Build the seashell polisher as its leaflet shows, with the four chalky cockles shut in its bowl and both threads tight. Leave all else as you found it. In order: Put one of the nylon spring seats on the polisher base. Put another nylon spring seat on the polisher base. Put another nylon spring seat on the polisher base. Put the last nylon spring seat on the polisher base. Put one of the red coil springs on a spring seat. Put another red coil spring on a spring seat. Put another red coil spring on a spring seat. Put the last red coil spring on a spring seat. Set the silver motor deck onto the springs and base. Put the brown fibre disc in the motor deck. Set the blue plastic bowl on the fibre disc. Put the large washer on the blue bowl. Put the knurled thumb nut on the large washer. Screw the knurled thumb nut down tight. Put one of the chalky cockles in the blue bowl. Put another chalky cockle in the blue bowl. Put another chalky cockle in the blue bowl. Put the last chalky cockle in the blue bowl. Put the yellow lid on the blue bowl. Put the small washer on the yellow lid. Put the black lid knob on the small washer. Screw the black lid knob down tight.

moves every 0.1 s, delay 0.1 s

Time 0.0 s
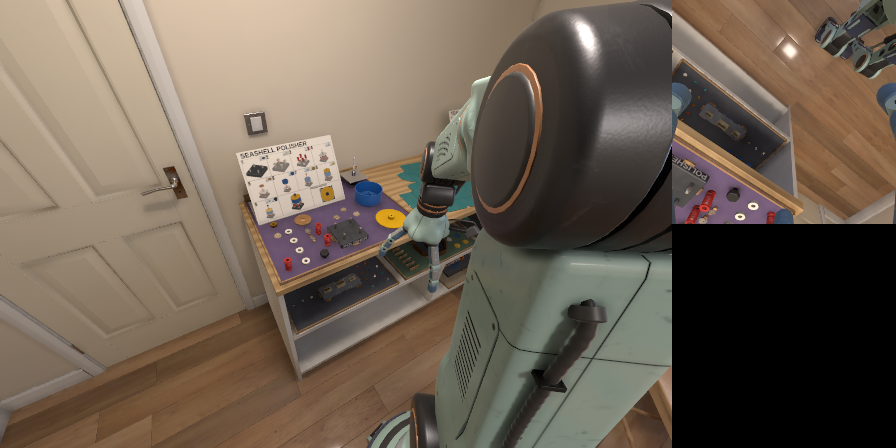C539 R551612354500600500426500433142t500418647i571541647m429541647e536510279

hold
R500497501
R499489501e501489500
R499483501e502480501
R498484502e502478502
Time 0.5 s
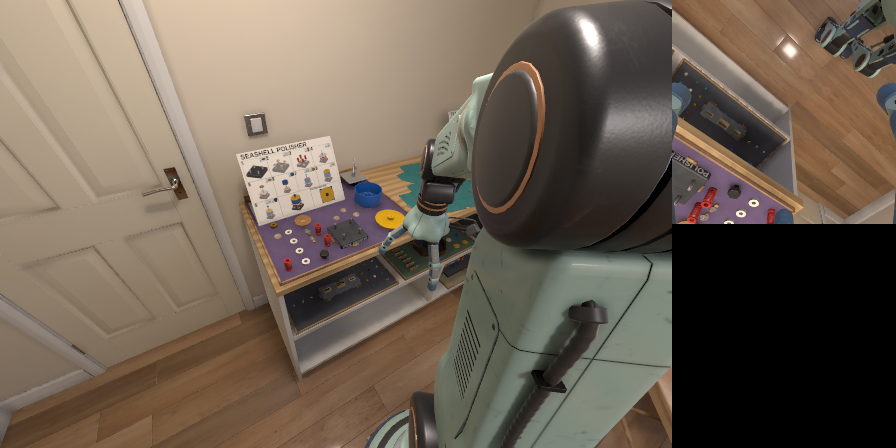C539 R550611355500600501426501433142t500418647i571541647m429541647e535511279

R499494500e502487502
R502499498
hold
hold
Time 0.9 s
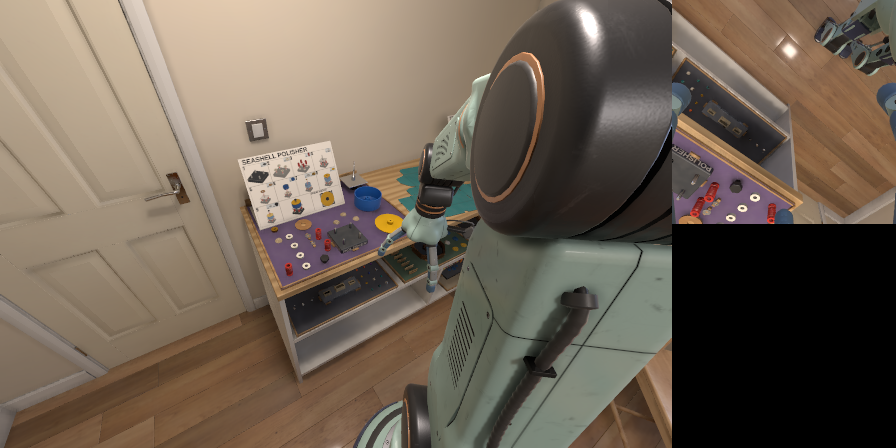C539 R550613355500600500426500433142t500418647i571541647m429541647e537510279

hold
hold
hold
hold
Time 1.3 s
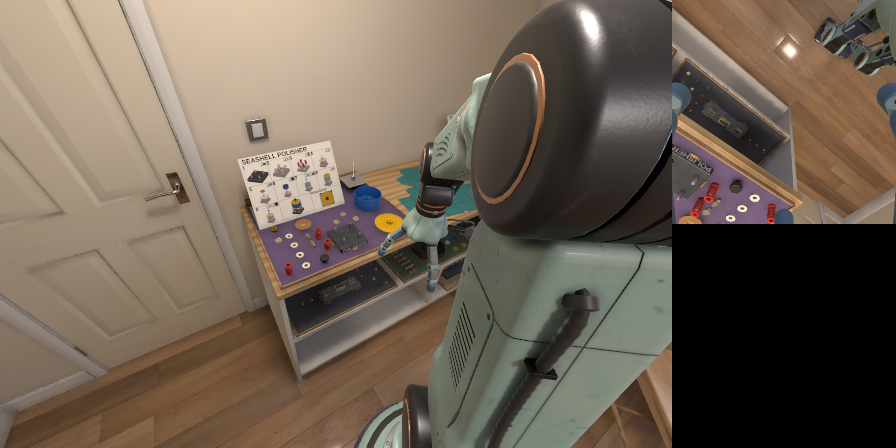C539 R550613355500600501426500433142t500418647i571541647m429541647e536510279

hold
hold
hold
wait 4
R488500501500498500500t500511500i491495500m509495500
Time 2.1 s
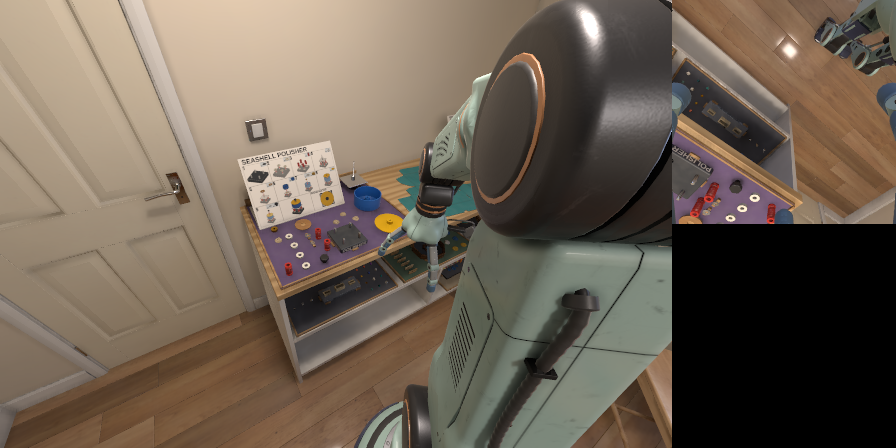C539 R550613355500600501426500433142t500418647i571541647m429541647e536510279

R475500502500497500500t500512500i490494500m510494500
R460503503500495500500t500511500i491495500m509495500
R448506502500493500500t500507499i491495499m509495499
R441509500500492500500t500506500i491495500m509495500
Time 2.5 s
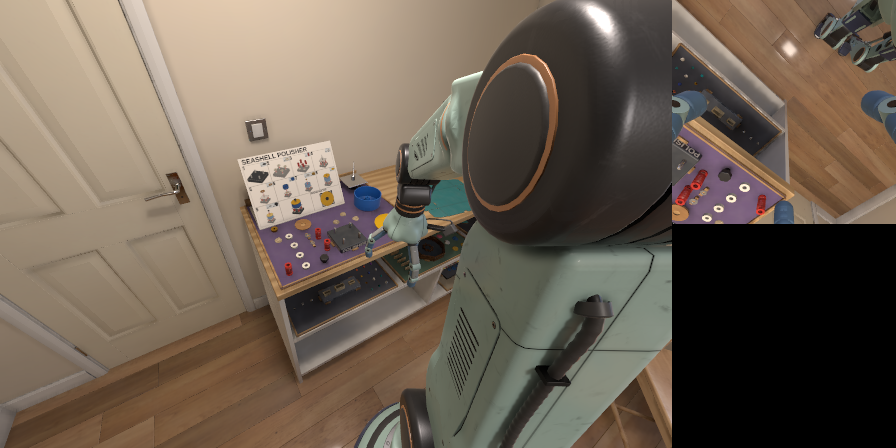C539 R537614355501600500430501428123t500431647i560535647m440535647e536510279

R440511498500492501500t500505500i491495500m509495500
R439514495500492501500t500506500i490494500m510494500
R441517493500492501500t500507500i490494500m510494500
R442520491500492501500t500508500i490494500m510494500
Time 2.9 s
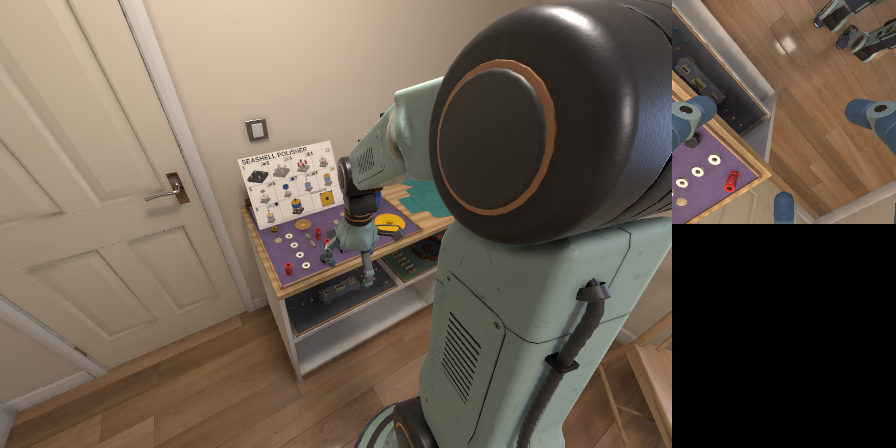C539 R511619353501600501440501420100t500438647i549528647m451528647e533510282

R443522488499493501500t500508500i490494499m510494499
R444524485499493502500t500508500i490494495m510494495
R445526483500493502500t500508500i490494491m510494491
R447527481500493501500t500508500i489494487m511494487
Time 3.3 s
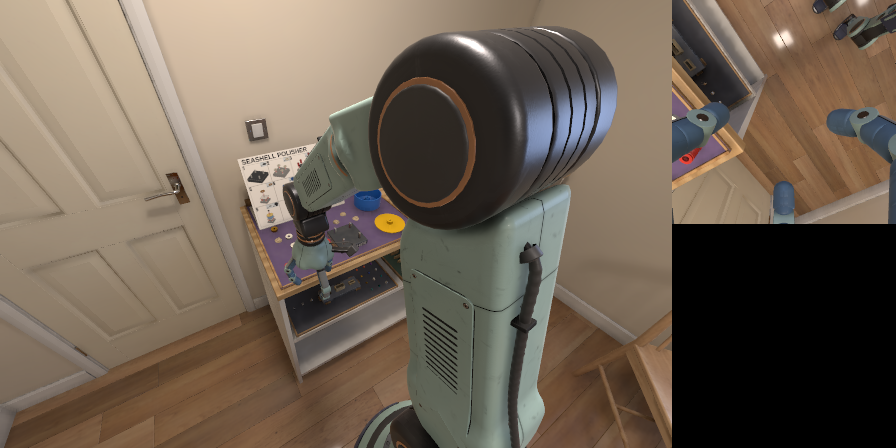C539 R487629347501600500449500414074t500448647i536521644m464521644e525513289

R448528479500493501500t500511495i490494490m510494490
R451529478500494501500t500512491i495497494m505497494
R456528478500494501500t500512488i497498498m503498498
R467522482500496501500t500513490i497499500m503499500
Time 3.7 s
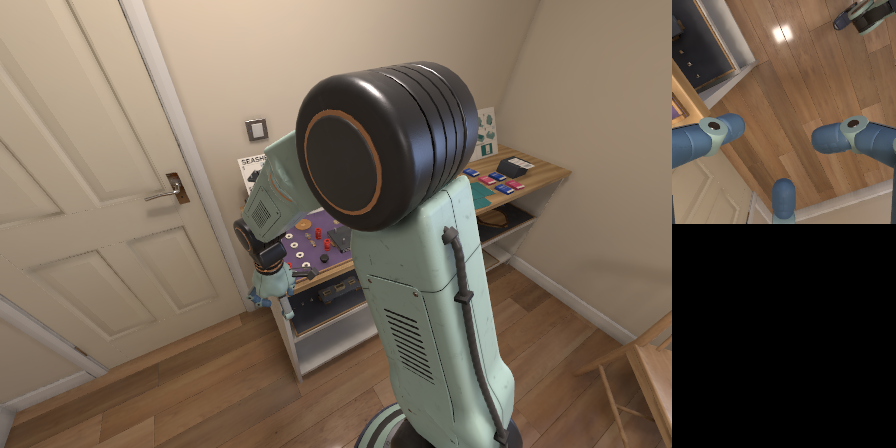C539 R465641337501600500458501409049t500462640i526515633m474515633e513518295

R477516486500497501500t500509495i499500500m501500500
R489508493t500503502i494497497m506497497
Rt500494504i499499500m501499500
Rt500499498
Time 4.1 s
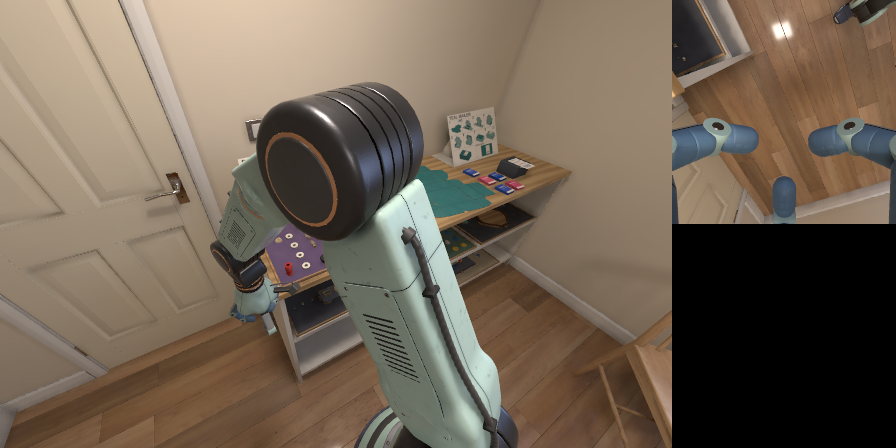C539 R457646332501600500461501408038t500471635i522513631m478513631e505521297

R500500500t500502496
hold
Rt500503499 B501498499
B504495498
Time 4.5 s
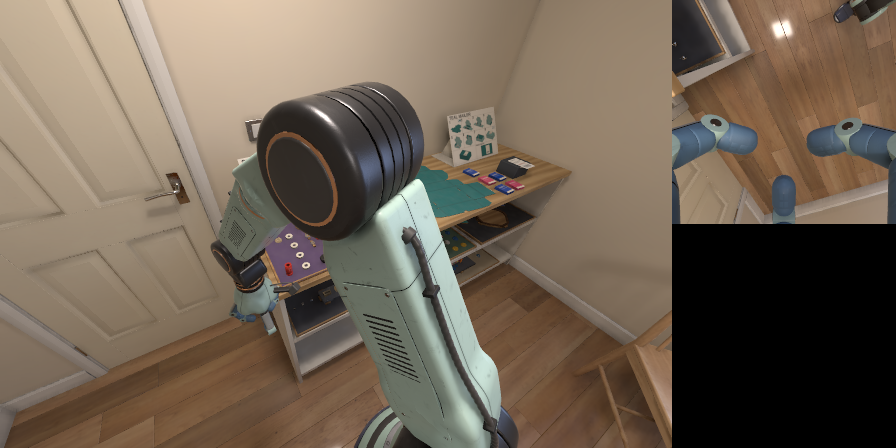C539 R457646332500600500461500408038t500471633i523513633m477513633e505521297

B506491497
B508487495
B511483493
B514480492
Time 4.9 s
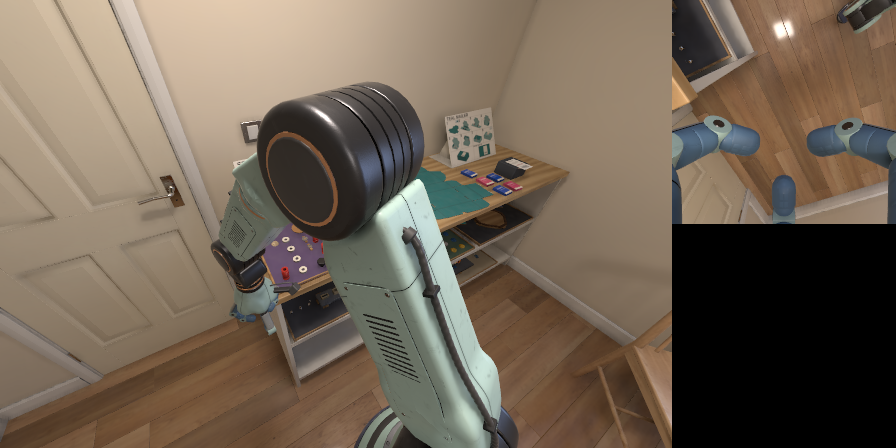C539 R457646332500600500461500408037t500473633i523513633m477513633e505521296

B516477491
B517474490
B519471489
B520469488
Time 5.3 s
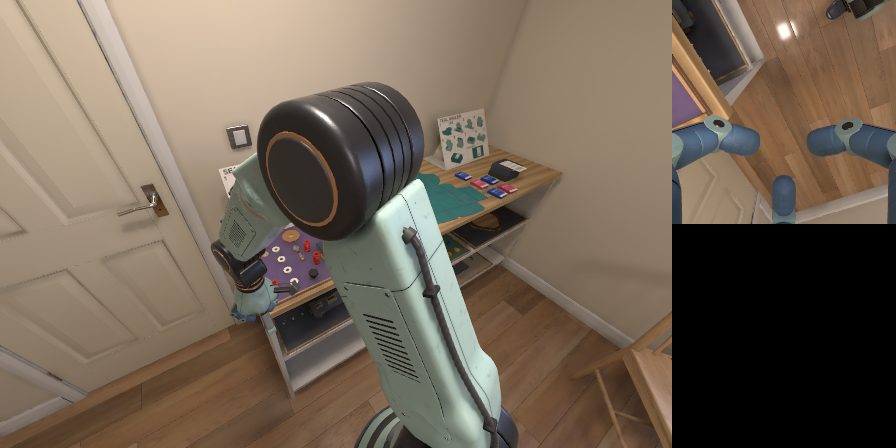C539 R457646332500600500461500408037t500473633i523513633m477513633e505521295

B522466487
B523464486
B523464486
B524462485
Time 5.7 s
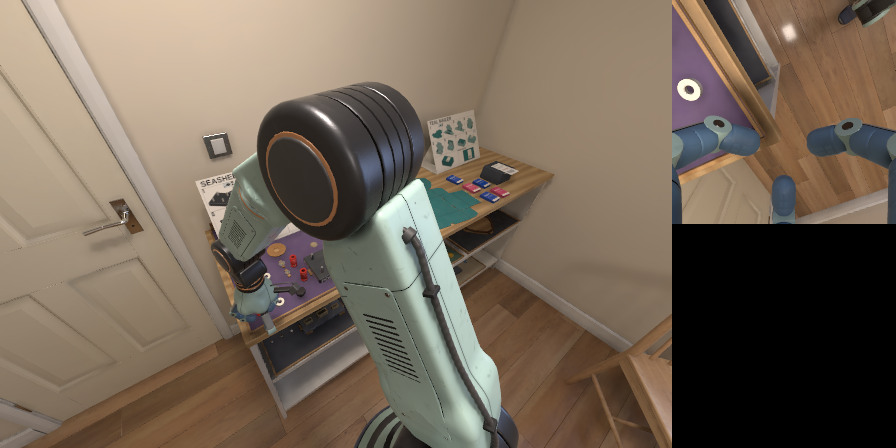C539 R457646332500600500461500408037t500473633i523513633m477513633e504521294

B525462485
B525462485
B525462486
B525463486
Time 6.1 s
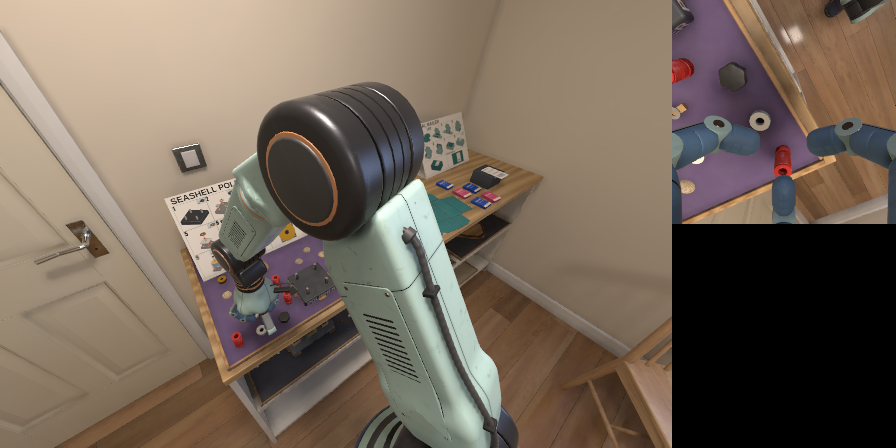C539 R457646332500600500461500408037t500473633i523513633m477513633e505521297

B524463486
B523463486
B522465486
B522468487
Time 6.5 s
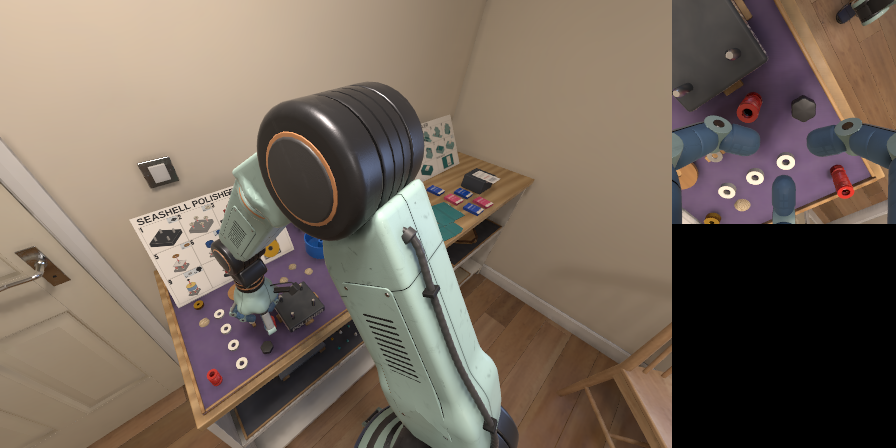C539 R457646332500600500461500408037t500473633i523513633m477513633e504521294

B520470488
B518473489
B516476491
B514478492
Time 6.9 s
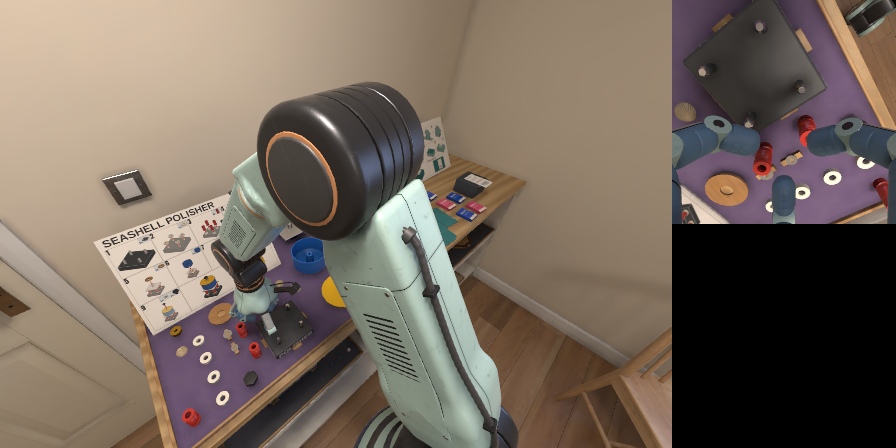C539 R457646332500600500461500408037t500473633i523513633m477513633e504521295

B512481493
B510485494
B508488495
B505492497
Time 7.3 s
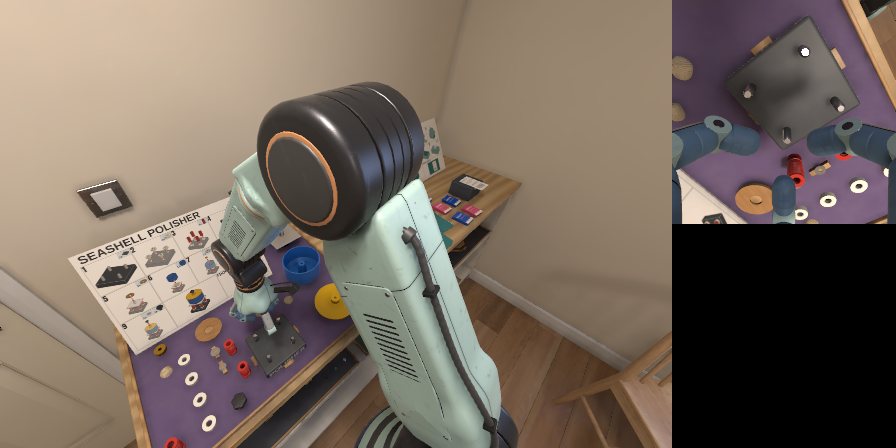C539 R457646332500600500461500408037t500473633i523513633m477513633e505521296

B503496498
hold
hold
hold
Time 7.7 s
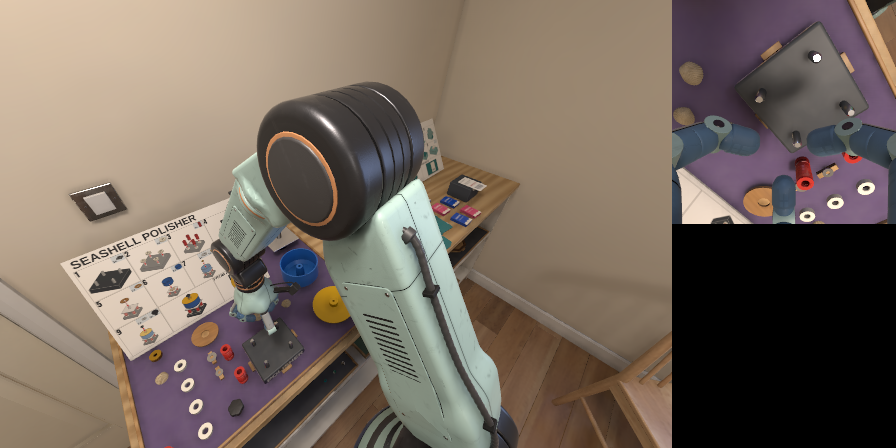C539 R457646332500600500461500408037t500473633i523513633m477513633e505521297

hold
hold
R490503497500502500500
R477507493500505500500
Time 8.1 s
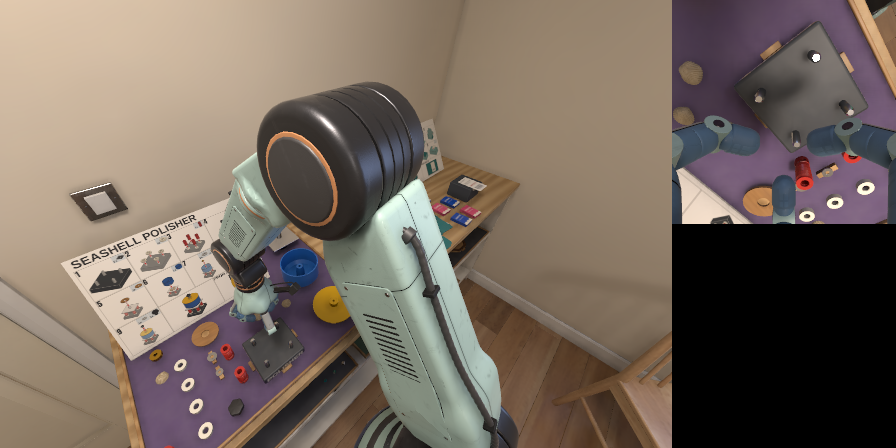C539 R457646332500600500461500408037t500473633i523513633m477513633e505521297

R463511490500510500500
R453514487500515500500
R447517485500520500500
R445518484500522501500
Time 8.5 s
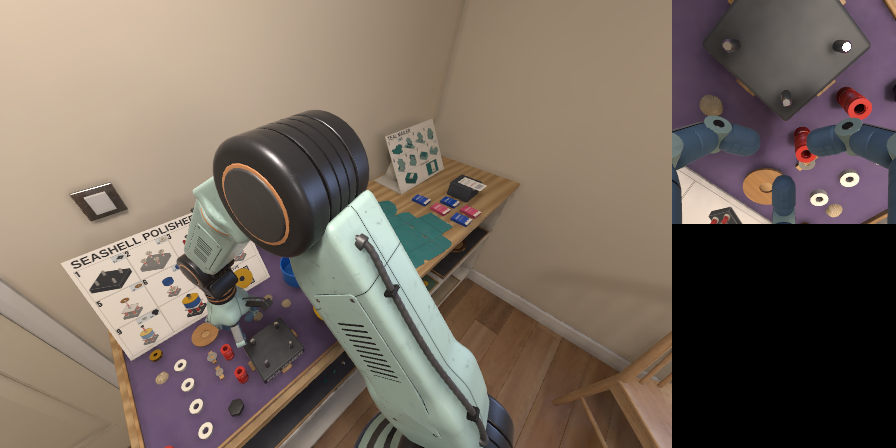C539 R439651327501600500445501417037t500473633i523513633m477513633e495527298

R445518485500523501500
R446518485500523501500
R447519485500520501500
R451519486500517501500
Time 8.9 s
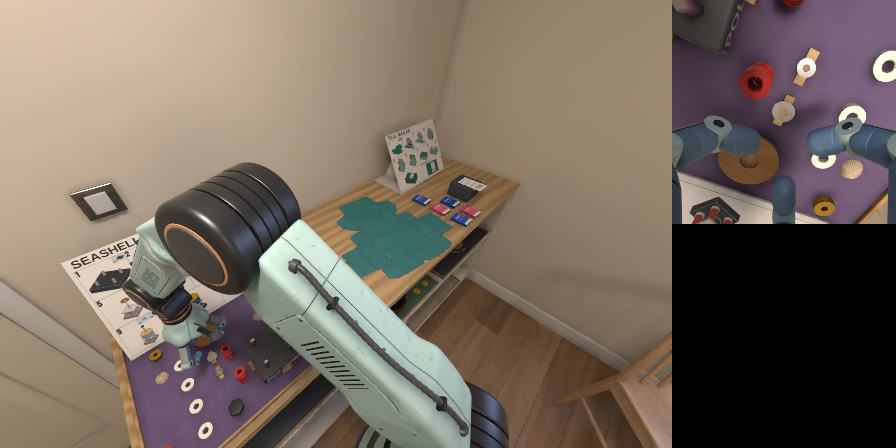C539 R418658320501600500422501437037t500473633i523513633m477513633e479539297

R463517490500512501500
R476513493500507501500
R489507497500503501500
hold
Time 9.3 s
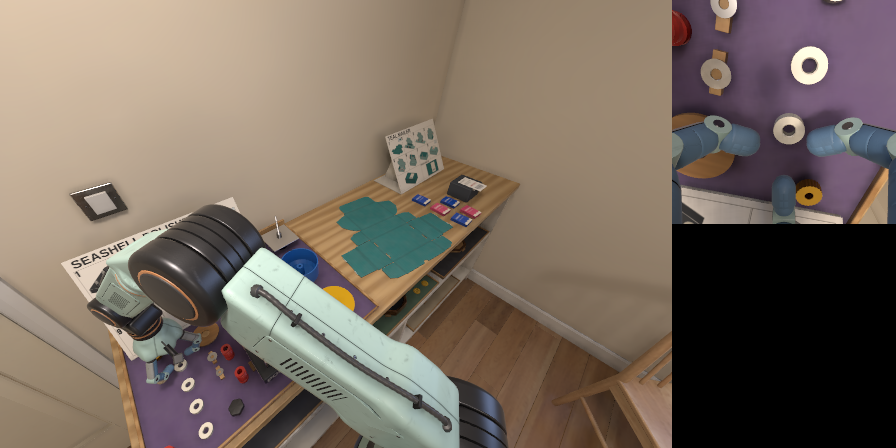C539 R402665315501600500412501453037t500473633i523513633m477513633e468551295

hold
hold
R500513499
R500525498
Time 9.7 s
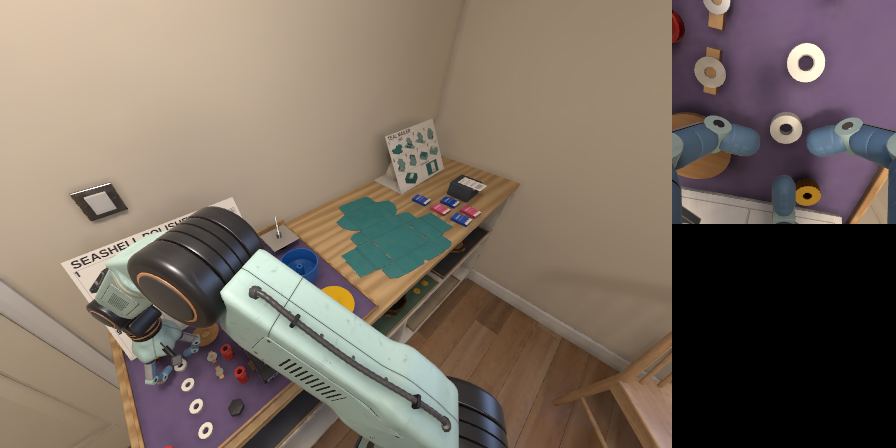C539 R401666315500600500411500454037t500473633i523513633m477513633e467552295

R500526499
R500517500
R501509500
hold
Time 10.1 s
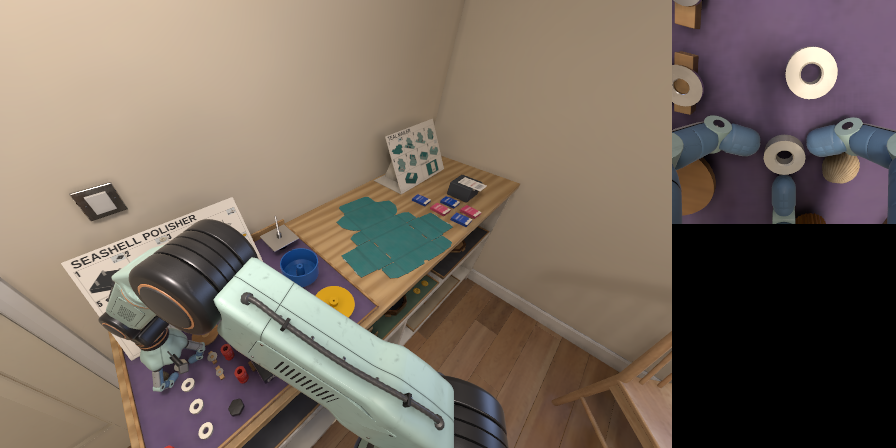C539 R401676314500600500411500453037t500473633i523513632m477513632e464557296

hold
Rt500505500i496498500m504498500
hold
Ri496498500
Rt500503500i496498500m504498500
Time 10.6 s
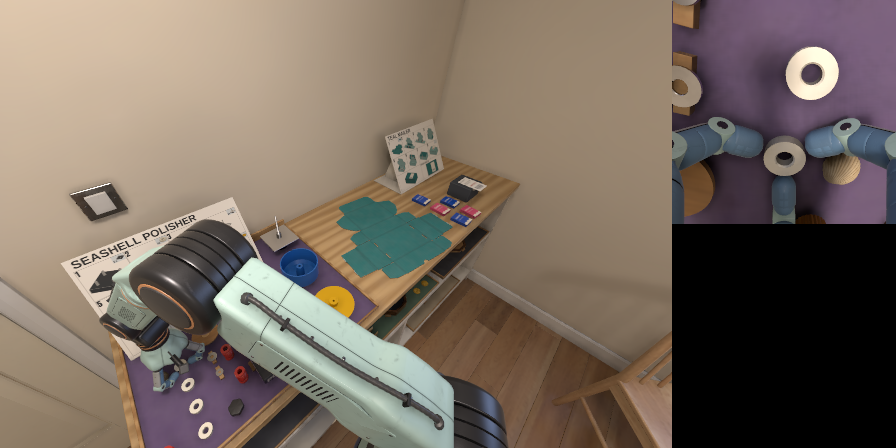C539 R401676314500600500411500453032t500476632i521512632m479512632e464558296

Rt500503500i496498500m504498500
Ri496498500
Rt500499500i499500500m500499500
Rt500501499i497498498m503498498
Rt500503498i494497497m506497497
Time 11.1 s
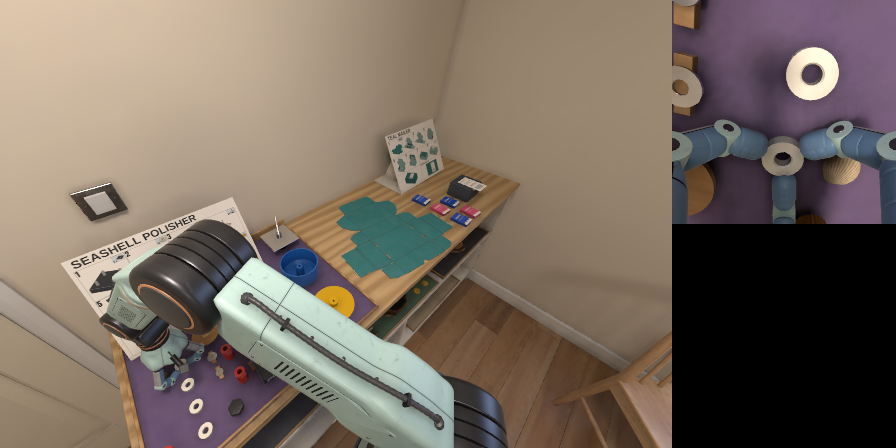C539 R401676314500600500411500453026t500479633i518510633m482511633e464557296

Rt500505497i493496496m507496496
R500498500
R500493500t500504498
R503484500
R510476501500499500500
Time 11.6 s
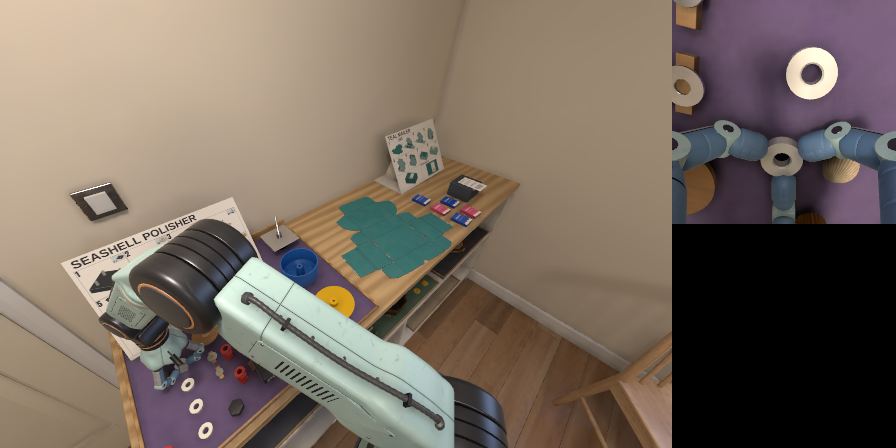C539 R401675314500600500411500453024t500479632i517510632m483510632e465557296

R523471504500498500500
R540472506500497500500
R552475507500497500500
R557481508500496500500
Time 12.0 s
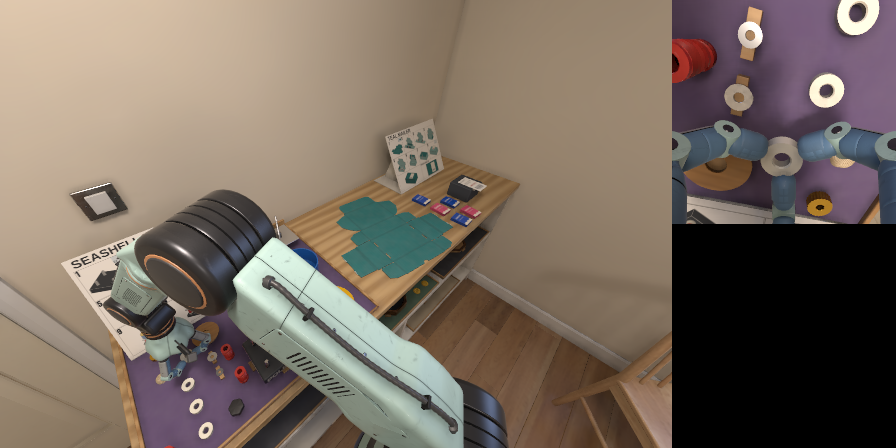C539 R411664316499600500413499451024t500479632i517510632m483510632e474544296

R559486509500495499500
R561489509500495499500
R560492508500496499500
R562493508500495499500
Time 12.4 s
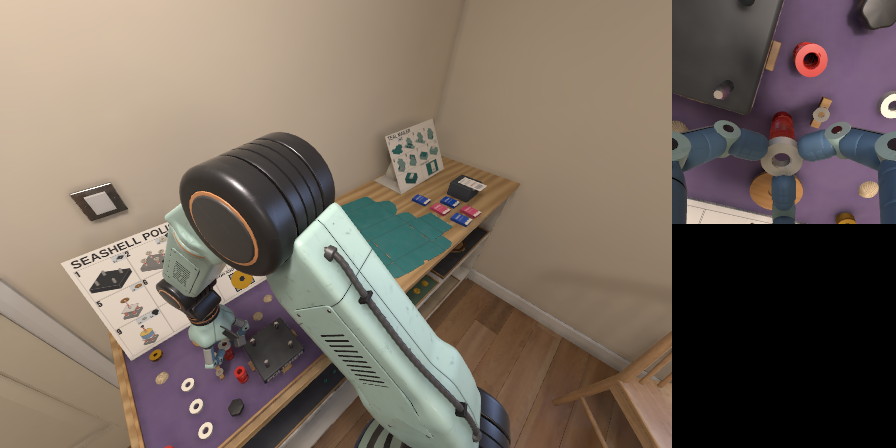C539 R436657320499600500416499445024t500479632i517510632m483510632e490530296

R561495508500496499500
R558498508500497499500
R548501507500497499500
R533504505
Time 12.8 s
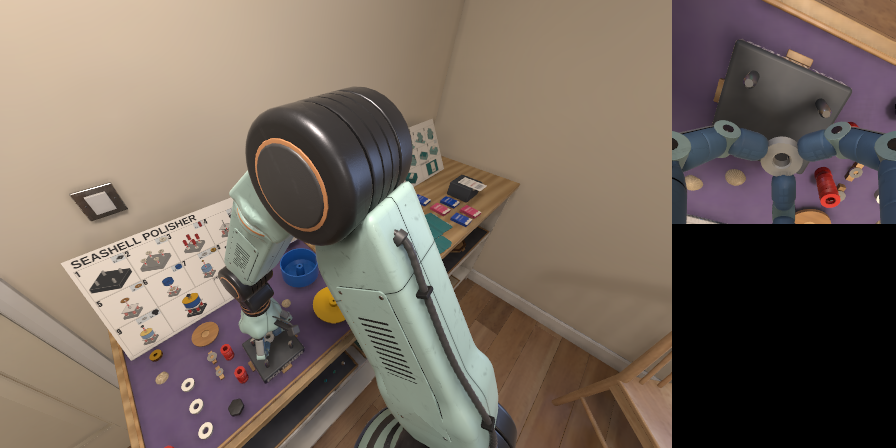C539 R460655324499600500419499441024t500479632i517510632m483510632e504521296

R518504503500499499500
R507502502
hold
hold
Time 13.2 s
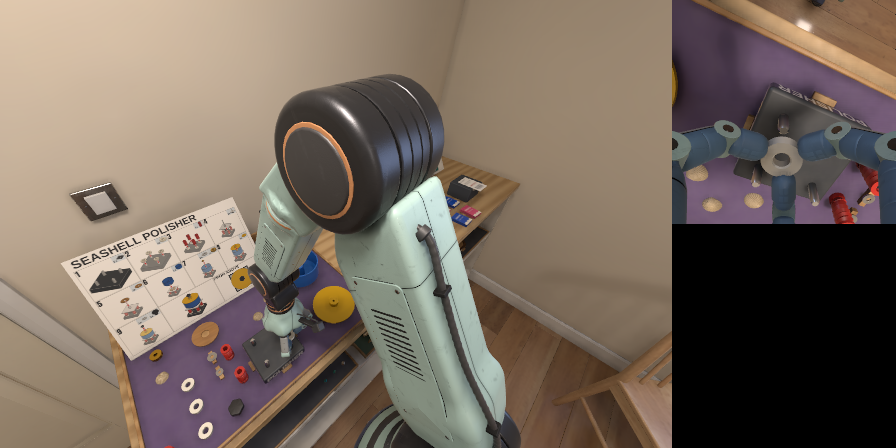C539 R472656326499600500421499439024t500479632i517510632m483510632e508520297

hold
R500507499
R500514498
R500515499
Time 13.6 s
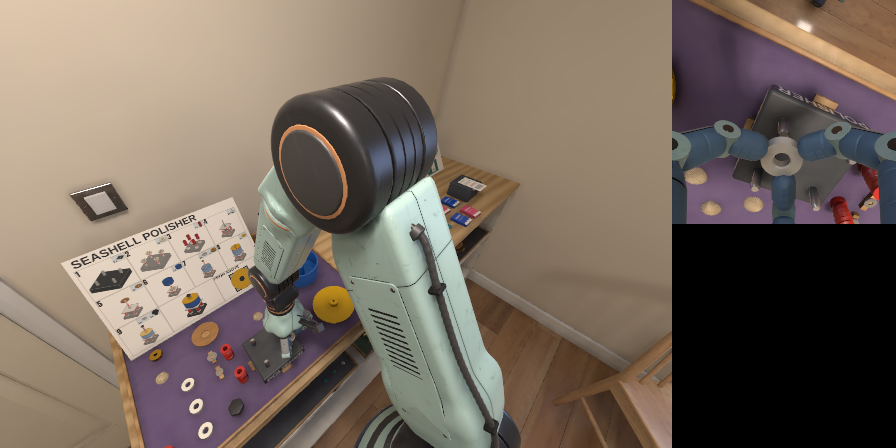C539 R472658326499600500421500439024t500479632i517510632m483510632e507521298

R500513499
R500510499
R500509500
R500510500
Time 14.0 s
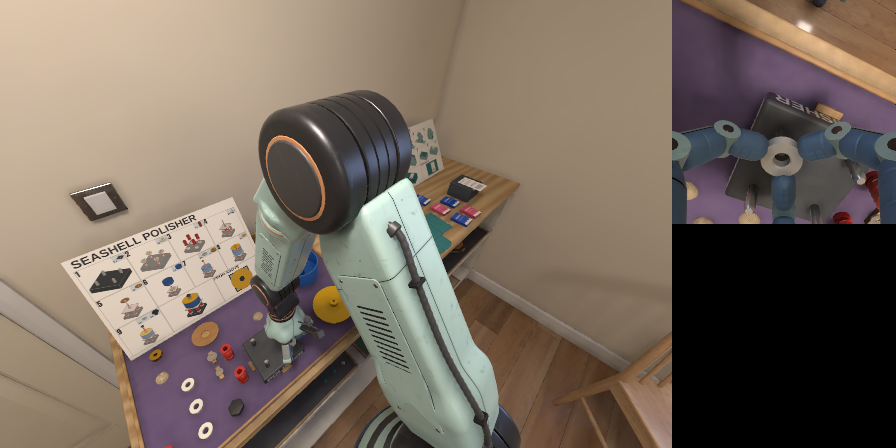C539 R473663326500600500421500439024t500479632i517510632m483510632e504524301

R500512500
R500513500
R500511500
R500508500
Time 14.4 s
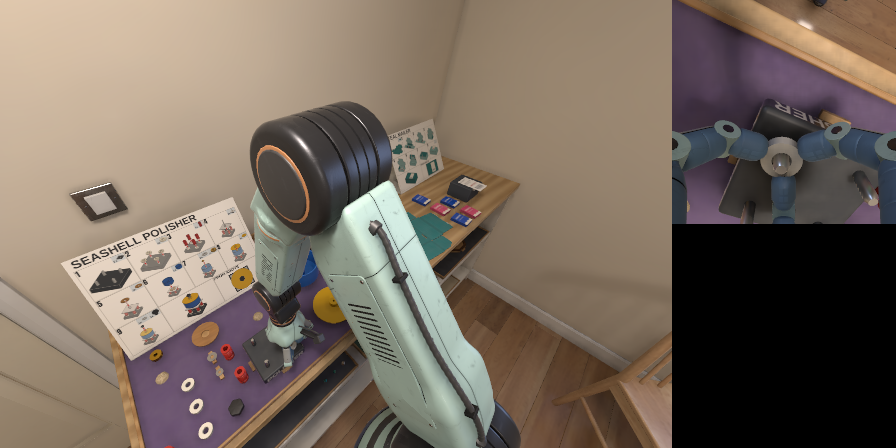C539 R472668326500600500421500439024t500479632i517510632m483510632e500527304

R500504500
R500502500
hold
hold
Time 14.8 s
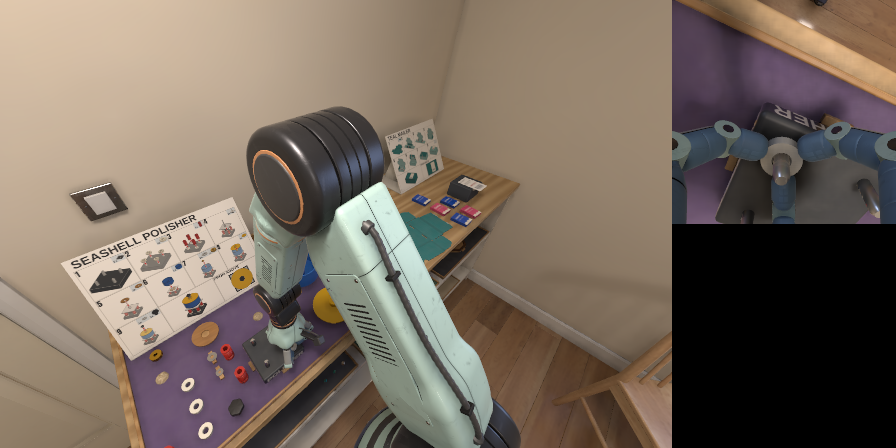C539 R472670326499600500421500439024t500479632i517510632m483510632e499528305

hold
Rt500502499i497498498m503498498
Rt500499500i499500500m501500500
Rt500498500i502501500m498501500
Rt500496500i504502500m496502500
Rt500495501i504502500m496502500
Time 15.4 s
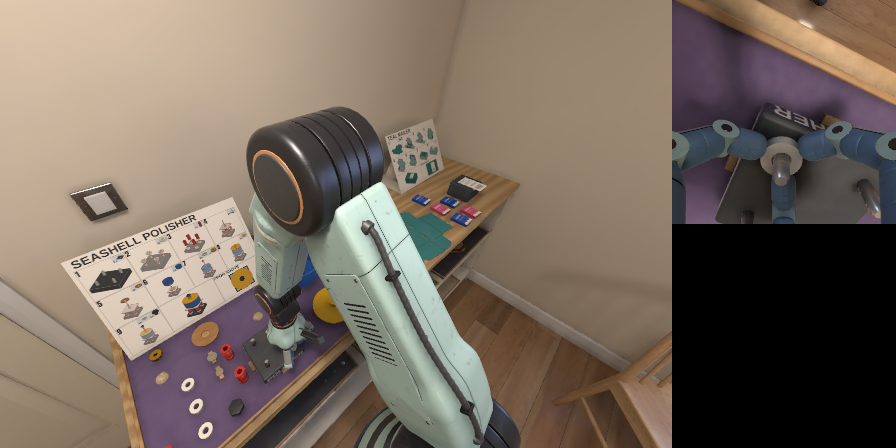C539 R472670326499600500421500439026t500477632i518510632m482510632e499528305

Rt500497500i504502500m497502500
Ri503502500m498502500
hold
hold
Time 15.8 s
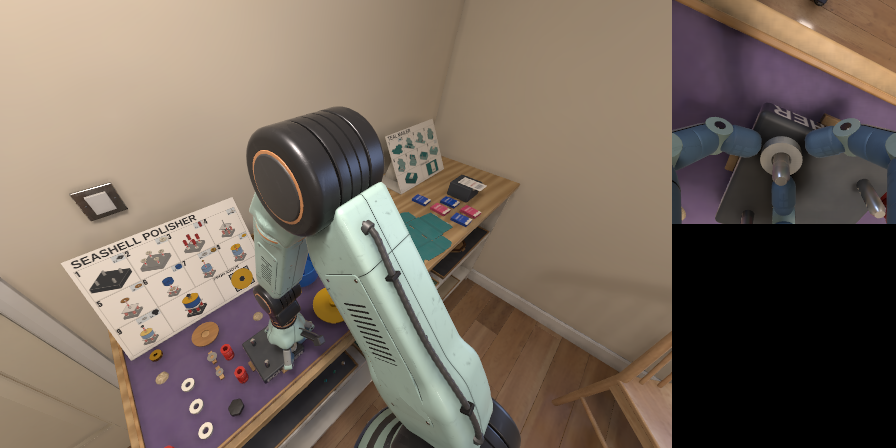C539 R472670326499600500421500439036t500474632i523513632m478513632e499528305

Rm499500501
R500499500t500500501
R500498500i500500501
R500494500
R500487500500501500500
R495477498500503500500
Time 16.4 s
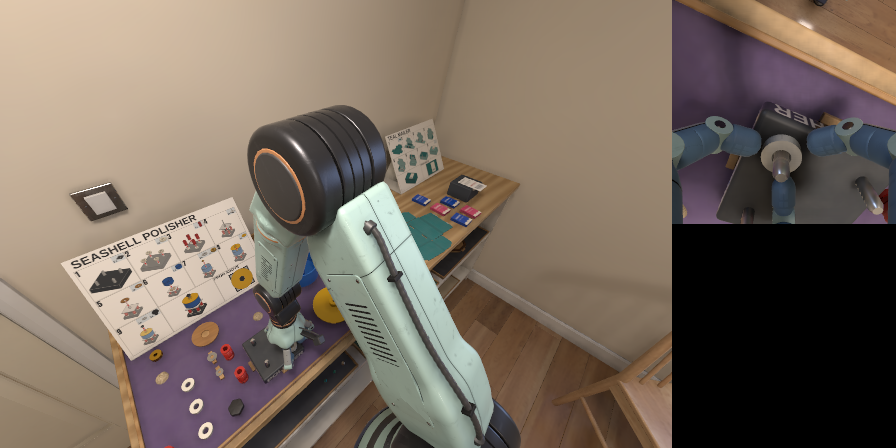C539 R472669326499600500421500439037t500473633i523513633m477513633e500527304

R487468495500506500500
R473468491500510500500
R456476486499515499500
R443488482499518499500
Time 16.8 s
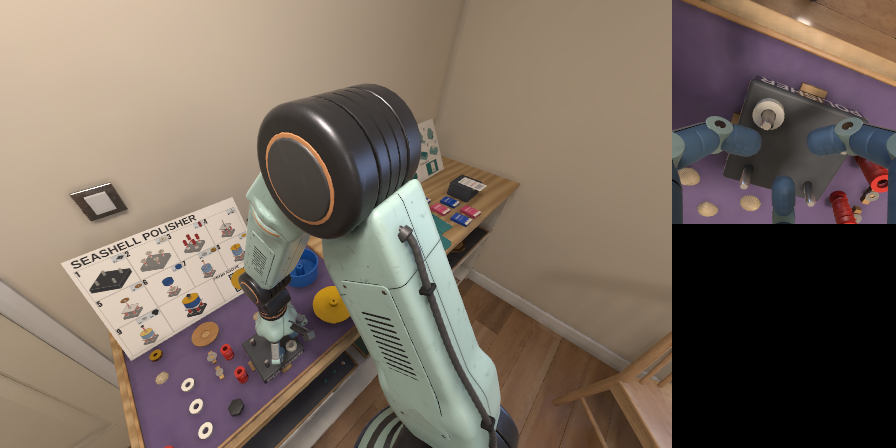C539 R466657324499600501416500446037t500473633i523513633m477513633e504521297

R438499481500520500500
R437506480500522500500
R438512479500522501500
R439517480500520501500
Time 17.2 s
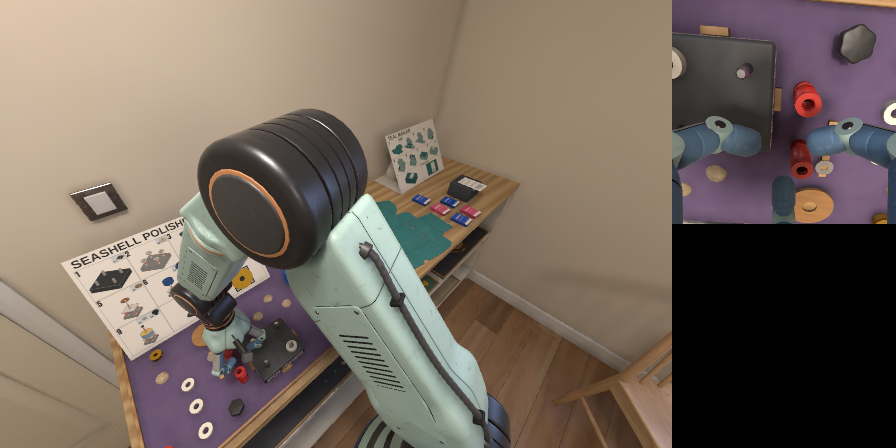C539 R441655315501600500403501474037t500473633i523513633m477513633e492527293

R442520481500517501500
R451520484499514501500
R466518489499509501500
R481513494500504501500
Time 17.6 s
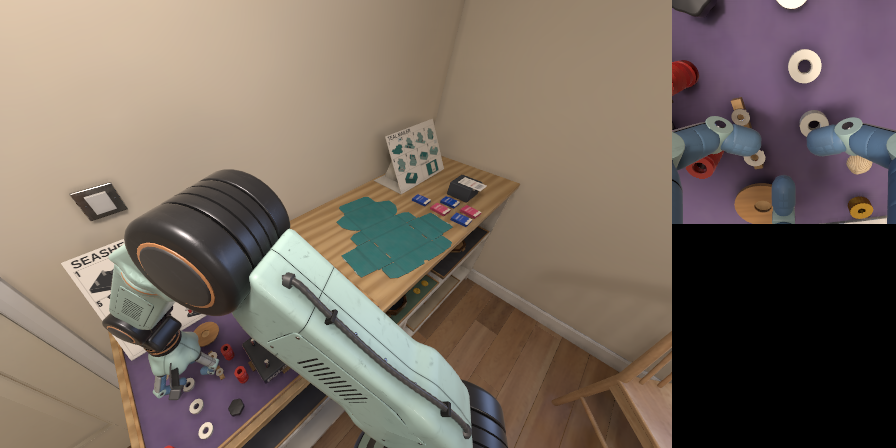C539 R418661306501600500400501498037t500473633i523513633m477513633e476540291

hold
hold
R500500501
hold
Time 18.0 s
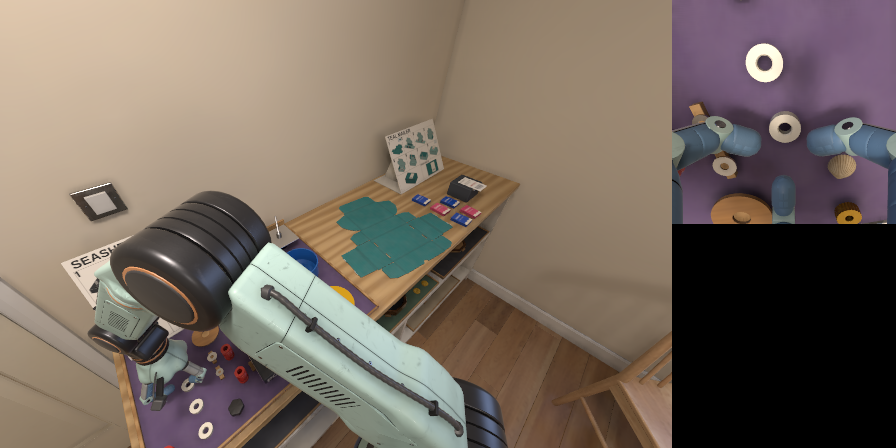C539 R411666304500600500400500504037t500473633i523513633m477513633e472543290

R500505500
R500512499
R500518499
R500521500500500501500
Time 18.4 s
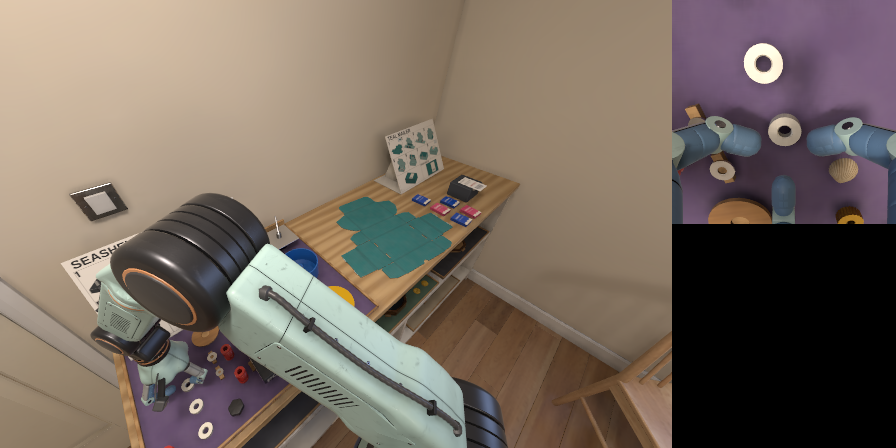C539 R411668304500600500400500504037t500473633i523513633m477513633e471545290

R500520500
R500513500
R500507500
hold
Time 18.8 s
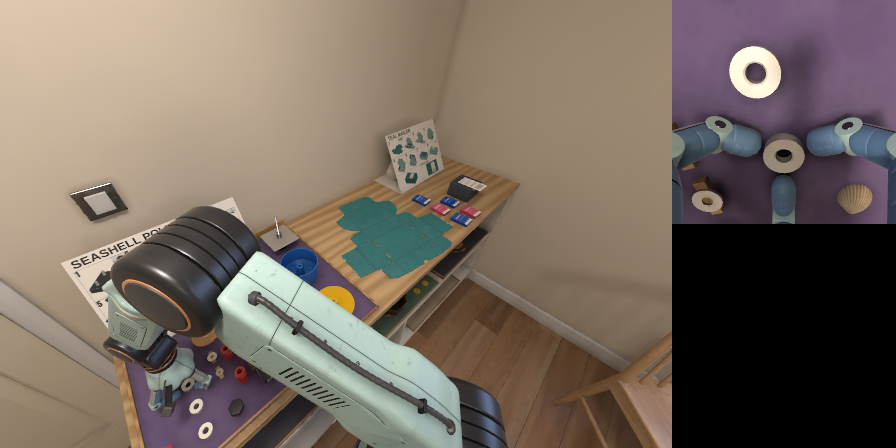C539 R411675303499600500400499504037t500473633i523513633m477513633e468549291

Rt500499500i500501500m500501500
hold
hold
Rt500505500i496498500m504498500
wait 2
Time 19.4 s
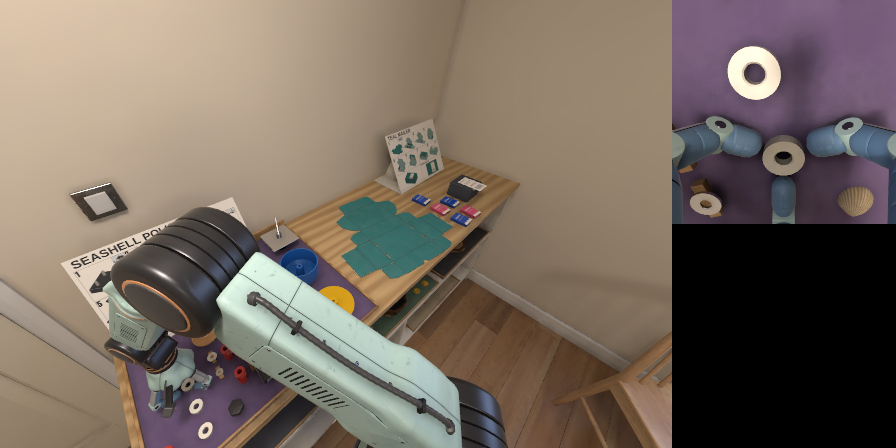C539 R411676303499600500400499504034t500475632i522513632m478513632e468549291

Rt500503500i496498500m504498500
Ri496498501m504498501
Rt500503501
Rt500498500i500500501m501499500
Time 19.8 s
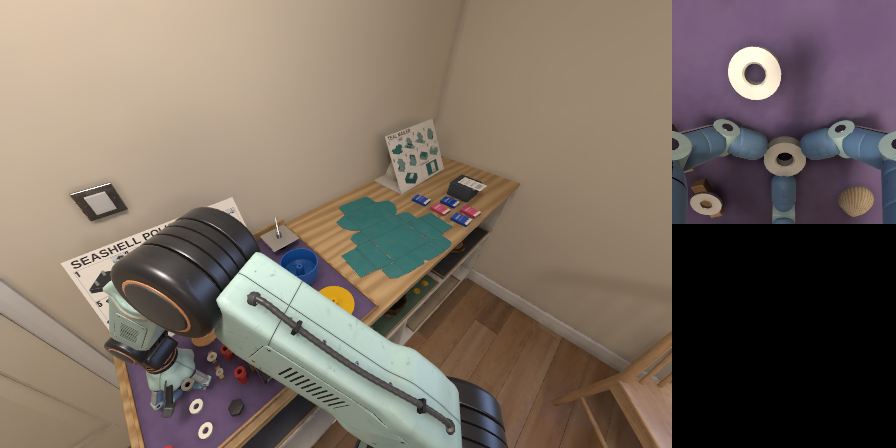C539 R411676303499600500400499504027t500478632i519511633m481510632e468549291

Rt500500499i497499498m503499498
Rt500502497i494497496m505498496
Rt500505498i492496496m507497496
R501498500i493497497
R500493500i494497497
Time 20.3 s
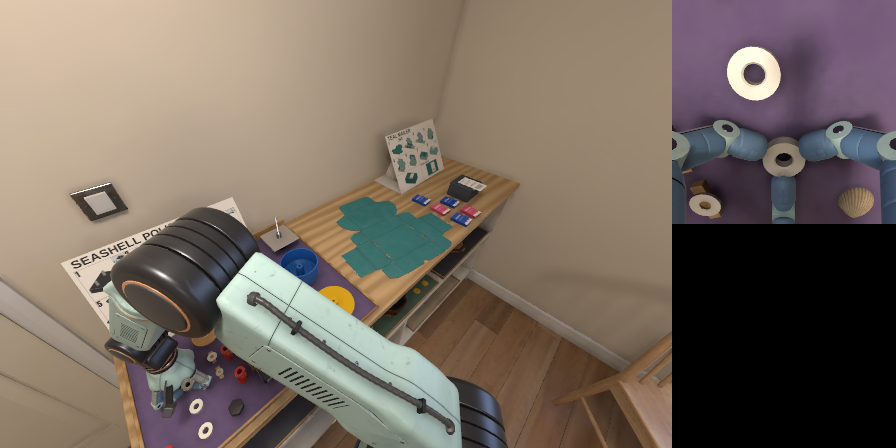C539 R411676303499600500400499504025t500479631i518510631m483510631e468549291

R503483503
R510472507500498500500
R522466515500496500500
R535467524500495499500
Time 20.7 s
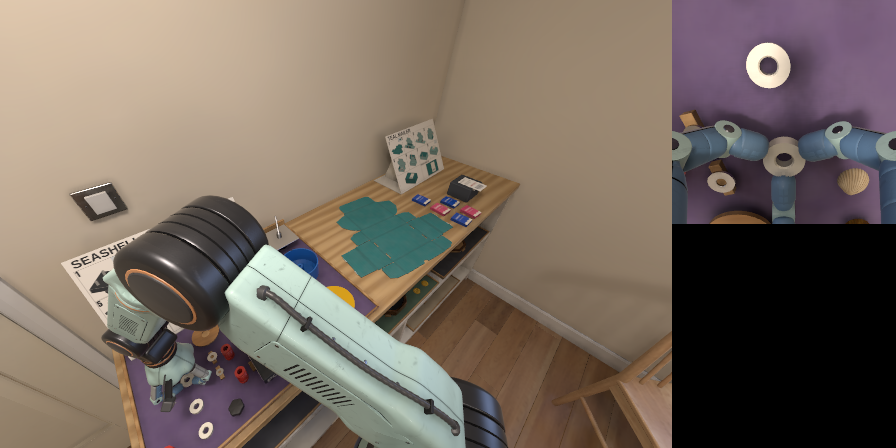C539 R413669305499600500400499503024t500479632i517510632m483510631e472544291

R545471531500493499500
R549476534500492500500
R551482535500492500500
R552487536500492499500
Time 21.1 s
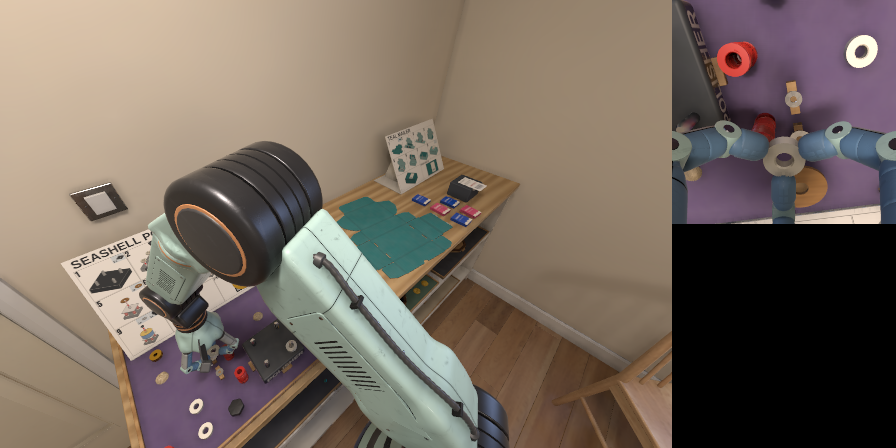C539 R431656318499600500400499493024t500479632i517510632m483510631e487532295

R552493536500492499500
R551498535500493499500
R542505529500495499500
R528511519501497499500
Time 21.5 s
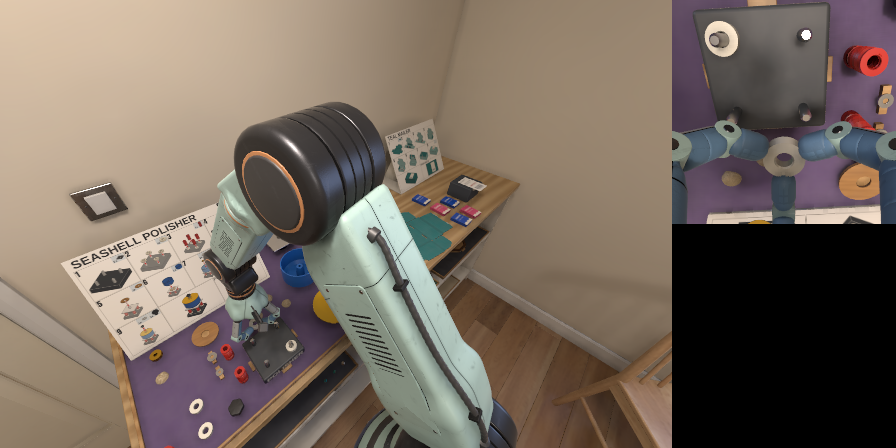C539 R453653334499600499402499481024t500479632i517510632m483510631e500525301

R513511510
R504506503
hold
R500500500
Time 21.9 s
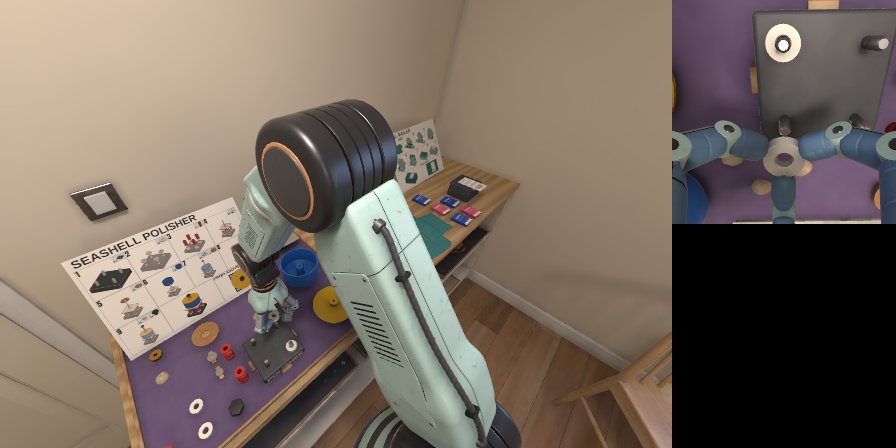C539 R460656339499600500402499479024t500479632i517510632m483510631e502526304

hold
R500503500
R499510500
R499514500
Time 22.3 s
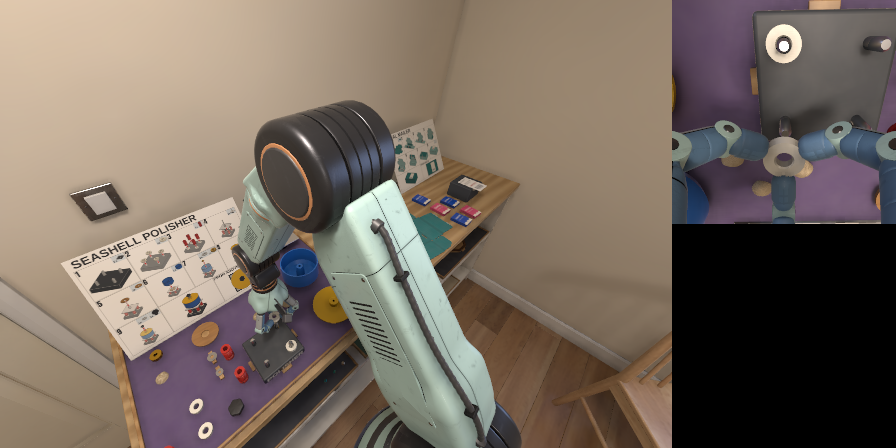C539 R460658339500600500402500479024t500479632i517510632m483510631e501526304

R499513500
R500511500
R500509500
R500509500t500504498m505496498
